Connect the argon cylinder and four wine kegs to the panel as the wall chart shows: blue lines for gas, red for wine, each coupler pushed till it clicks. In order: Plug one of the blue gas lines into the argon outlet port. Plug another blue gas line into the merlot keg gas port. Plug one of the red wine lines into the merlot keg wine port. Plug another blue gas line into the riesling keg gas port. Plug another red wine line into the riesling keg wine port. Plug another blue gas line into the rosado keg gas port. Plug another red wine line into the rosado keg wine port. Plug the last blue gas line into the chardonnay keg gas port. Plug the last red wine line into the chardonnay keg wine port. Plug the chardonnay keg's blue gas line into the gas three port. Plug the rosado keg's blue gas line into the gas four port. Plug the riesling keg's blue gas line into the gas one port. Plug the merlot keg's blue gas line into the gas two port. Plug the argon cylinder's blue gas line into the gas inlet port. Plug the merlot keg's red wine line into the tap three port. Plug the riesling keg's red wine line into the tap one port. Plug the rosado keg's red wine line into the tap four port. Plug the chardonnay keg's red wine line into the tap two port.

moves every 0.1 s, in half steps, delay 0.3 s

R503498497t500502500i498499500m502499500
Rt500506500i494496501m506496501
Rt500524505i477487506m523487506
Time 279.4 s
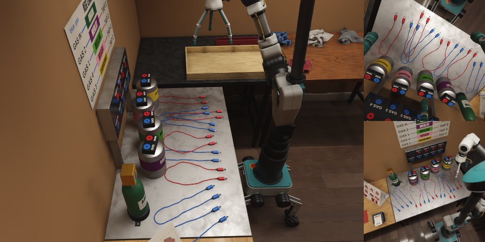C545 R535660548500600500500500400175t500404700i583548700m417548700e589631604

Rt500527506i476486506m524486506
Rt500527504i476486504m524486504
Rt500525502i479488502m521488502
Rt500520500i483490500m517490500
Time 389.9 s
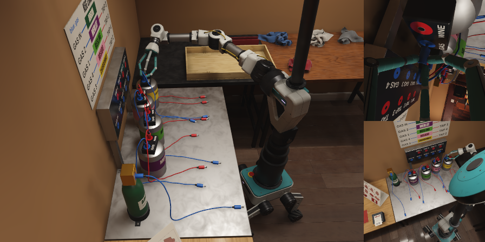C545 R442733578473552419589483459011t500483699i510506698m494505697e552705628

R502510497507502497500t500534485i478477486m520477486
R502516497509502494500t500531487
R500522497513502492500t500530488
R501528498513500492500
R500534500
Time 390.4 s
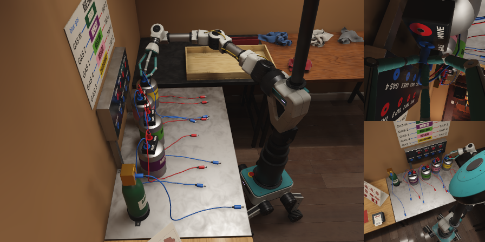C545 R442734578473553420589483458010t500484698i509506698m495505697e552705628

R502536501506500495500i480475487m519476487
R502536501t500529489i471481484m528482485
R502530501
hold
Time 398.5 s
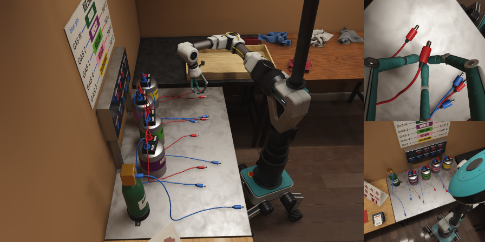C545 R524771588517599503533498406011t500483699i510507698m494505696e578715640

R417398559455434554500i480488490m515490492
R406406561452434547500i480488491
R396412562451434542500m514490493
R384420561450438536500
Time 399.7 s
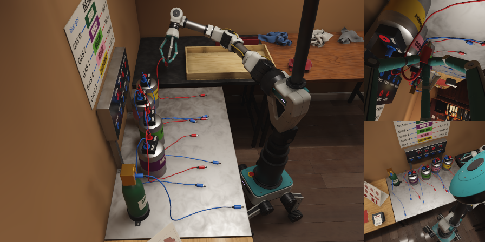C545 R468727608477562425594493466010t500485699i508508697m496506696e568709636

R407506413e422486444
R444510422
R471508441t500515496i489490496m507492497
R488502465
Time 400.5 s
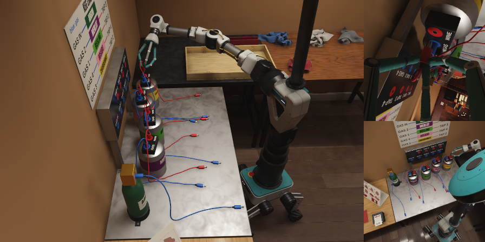C545 R441726592473553420593494465010t500485699i508509698m495506697e548702624

hold
hold
hold
R507506497500502497500
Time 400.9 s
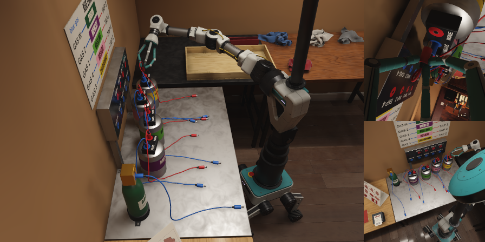C545 R441726591473553420593494465010t500485699i508509698m495506697e548702624

R507514497
R507522497501504496500
R507524497
R507522497
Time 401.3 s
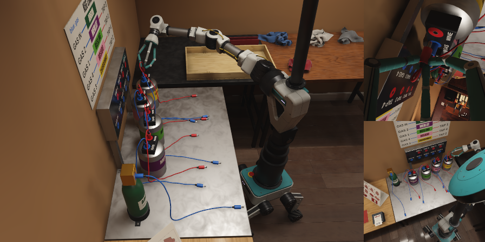C545 R441727591473553420593494464010t500485699i508509698m495506697e548703624

R506518499
R503516500
R504516498501500498500
R504512498
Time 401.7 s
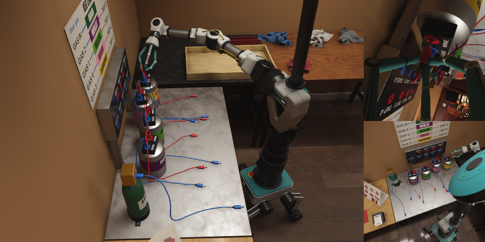C545 R442731592473554420592492463010t500485699i508509698m495506697e549704625

Ri488489494m510491495
Rt500517494i486487493m513490493
Rt500519493i485486492m516489492
Rt500520493i484485492m517488492
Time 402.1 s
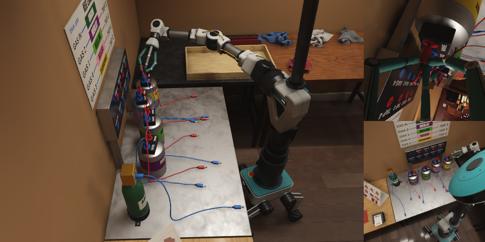C545 R442733592473554420592492463010t500485699i507509698m494506697e549705625

Rm516488492
hold
hold
hold
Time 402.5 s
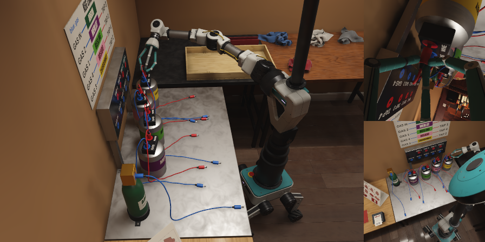C545 R442733592473554420592492463010t500485699i507509697m495507697e549705625

R504510498504502498500
R504514498506502495500t500527489i476480486m525483486
R503522500509500494500t500529488i474479485m527482485
R501524498509500494500
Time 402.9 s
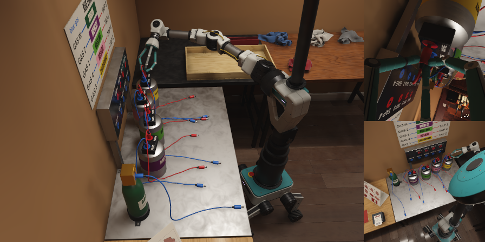C545 R442733592473554420592492463010t500485699i507509697m495507697e549705625

R500532500509500494500i474478485m527481485
R502536501m526482486
R502536501506500495500
R502534501i475478484m526481485
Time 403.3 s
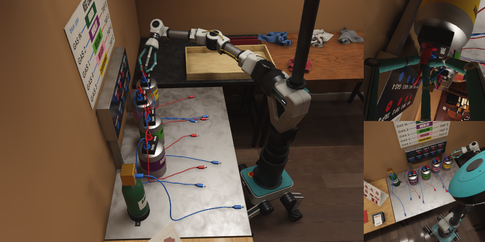C545 R441735592473557422592491462009t500486698i505510697m494507696e548704624

hold
hold
hold
hold
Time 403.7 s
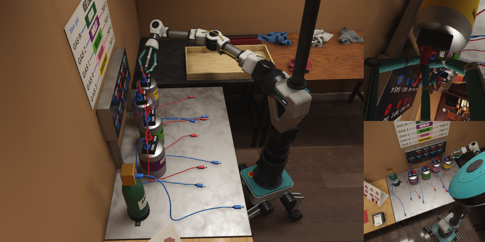C545 R441736592474558423592491462010t500486698i504510697m493507696e547705624

hold
R504510498502500497500t500524491i479482488m524484489
R505496496500500500500t500510497i491492496m510493496
R505492496t500499500i500500501m500500501
R507490497t500499500i501500500m499500500
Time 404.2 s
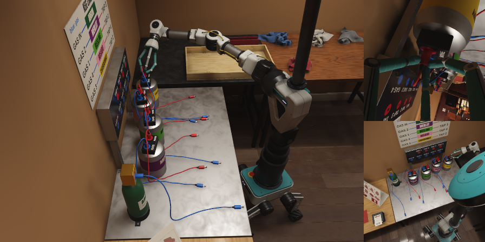C545 R441736592474558423592491462010t500487698i503510697m493507696e547705623

R511482508t500498500i501500499m498500500
R522472518t500498500i501500499m498500500
R553458529501502498500t500496500i504502500m496501500
R588454532504502491500t500493500i512503501m491504501
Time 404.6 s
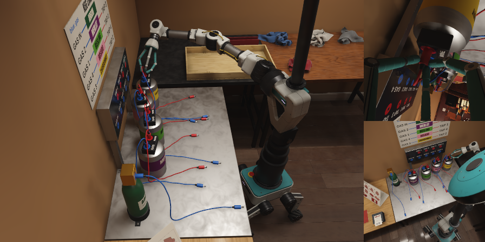C545 R441736592474558423592491462014t500484699i506512698m492509697e548705624

R620462510513504475500t500494501i513501502m490504502
R637476481521506459500t500496501i510500502m492502502
R644496451530508446500
R641512435535512439500t500499500i502500501
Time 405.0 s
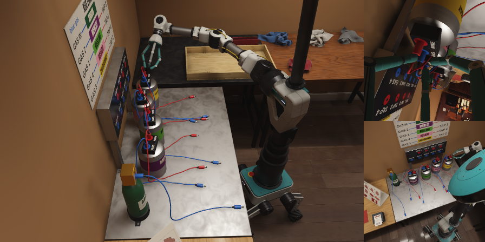C545 R452729597475560424591488461030t500477699i516513698m483512698e557705630

R636526424539516437500
R630536418543518438500i501499500m499501500
R625544412547520440500
R620552408547520443500
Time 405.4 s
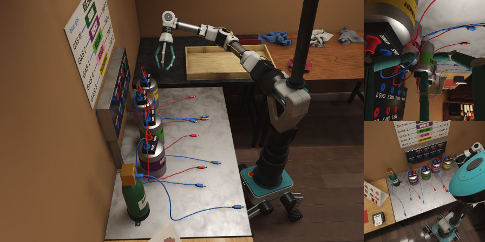C545 R475732589492577437581468451036t500475699i521513700m479512699e566707635

R616562407550522445500
R613568408553524449500
R608576407555524453500
R606584408557524457500
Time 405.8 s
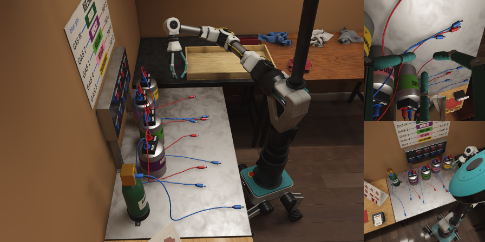C545 R496741576514590459563460433037t500475699i522512700m478513699e565706635

R599594410560526459500
R591606415561526462500
R581618422562524467500
R571626430558522472500e405464419
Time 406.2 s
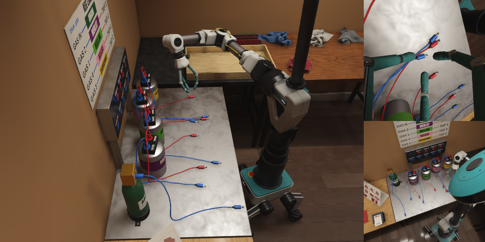C545 R512752564531593481546468417037t500475699i522512700m478513699e560704632

R557624447545516480500e419474424
R540614464531512487500e441488442
R525590481
R514564490
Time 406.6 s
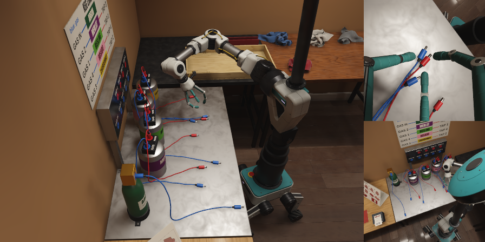C545 R526774552549587510529494405037t500475699i522512700m478513699e542699618

R508536496
hold
hold
hold
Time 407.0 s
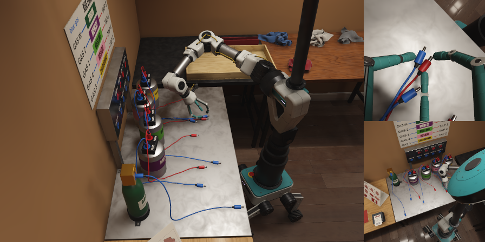C545 R529785551552585514526500404037t500475699i522512700m478513699e537700614

hold
hold
R493500514502498501500
R485504526
R485514526
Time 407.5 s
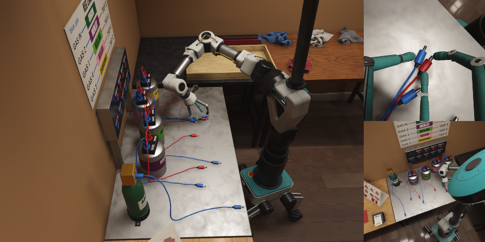C545 R529787550551585514526500404037t500475699i522512700m478513699e537701614

R491522516
R498518506
R501510498
R502502490
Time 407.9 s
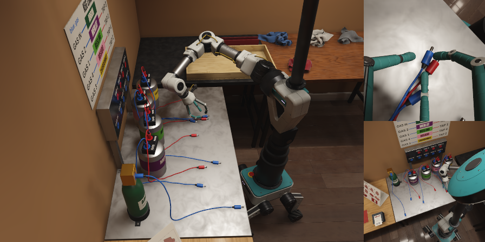C545 R527789554551585514527500404037t500475699i522512700m478513699e538701615

R505500479
R515498474
R527498472
R535496474
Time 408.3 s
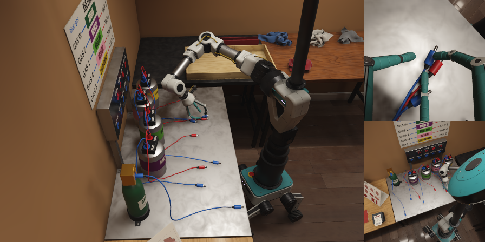C545 R527790553551585515527500404037t500475699i522512700m478513699e537702614

R537494475
R528486478
R516476484
R496476502e505488503
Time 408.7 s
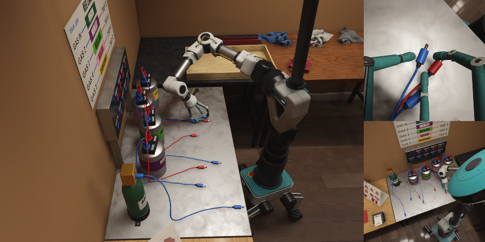C545 R530790550551585515527501404037t500475699i522512700m478513699e536702613

R481482516
R481488521
hold
R497496505
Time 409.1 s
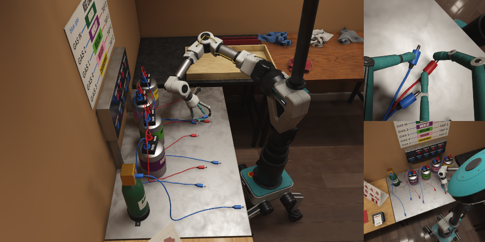C545 R532788548551585515527500404037t500475699i522512700m478513699e536701613

hold
hold
R504506498500494500500t500501500i498499500m500499500
R507516497500488500500t500506498i492495497m507495498
R507526497500484500500t500502500i499499500m501499500
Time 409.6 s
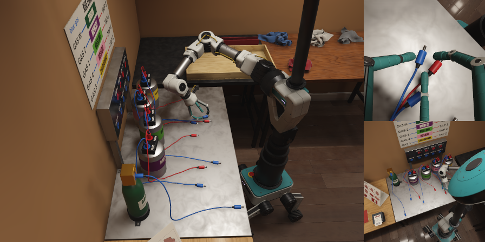C545 R530787550551585515527500404037t500475699i522512700m478513699e537700613

R507532497500486500500t500504499i495498499m504498499
R506532499t500498501i503502501m498502501
R506528499
R503518500m498501501
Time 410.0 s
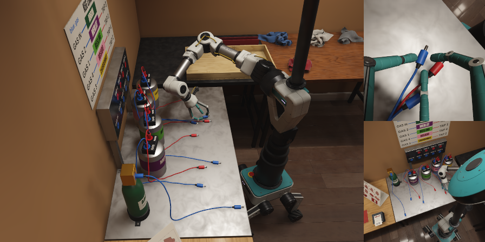C545 R530790550550585518534500406029t500479699i517510699m482510698e535701611

hold
Rm495501502
Rm492502503
Rm491502504
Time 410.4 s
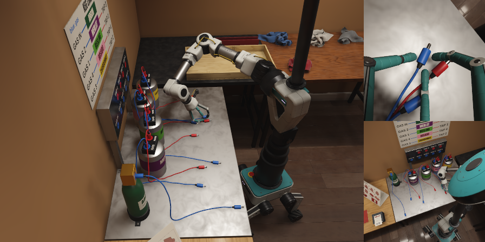C545 R530794550550585519535500406029t500477699i519511699m486510697e534702611

Rm489503504
Rm488503504
Rt500502500i499500501m493501504
R504504501t500507500i494497500m498499502
R506508499t500511500i491495500m500498502
R506510499t500505500i496497500m500498502
